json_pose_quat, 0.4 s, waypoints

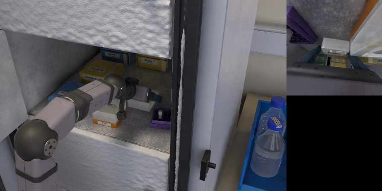R 434 -426 27, 56 -55 -62, 71 71 0, 112. Camera -507 -70 697, 78 -29 -55, -37 -93 -2
{"arm": {"position": [0.434, -0.426, 0.027], "rotation": [0.404, 0.343, 0.831, -0.167], "gripper": 0.112}}

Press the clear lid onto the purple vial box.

{"arm": {"rotation": [0.403, 0.347, 0.830, -0.168], "gripper": 0.081}}
